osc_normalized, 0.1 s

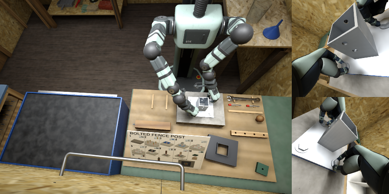R 553 5 94, 0 0 -100, 32 95 0, 6, tips 11 26 104, 14 51 105, 5 36 62, -8 34 55. L 458 126 94, -1 0 -100, -79 -62 1, 5, tips 13 -26 104, 13 -50 105, 5 -37 60, -8 -34 53. Base. Camera 889 -161 1136, -38 -12 -92, -10 99 -9

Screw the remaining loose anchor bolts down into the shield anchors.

[0.000, 0.000, 0.000, -0.005, -0.003, -0.305, 1.00, 0.001, 0.012, -0.007, 0.000, -0.010, -0.005, 0.000, 0.001, -0.008, 0.000, 0.000, 0.000, 0.000, 0.000, 0.000, -0.004, -0.002, -0.306, 1.00, 0.000, 0.000, 0.000, 0.000, 0.000, 0.000, 0.000, -0.001, -0.011, 0.000, 0.000, 0.000, 0.000, 0.000, 0.000]
